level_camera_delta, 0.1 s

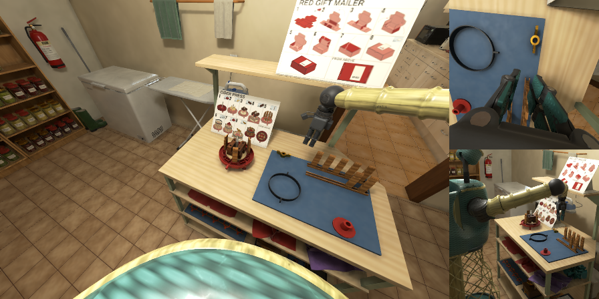R 434 515 599, 0 100 0, 62 0 78, 26. Base. Camera 712, 0 69 72, 100 0 0

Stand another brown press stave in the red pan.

R548510491500486500500
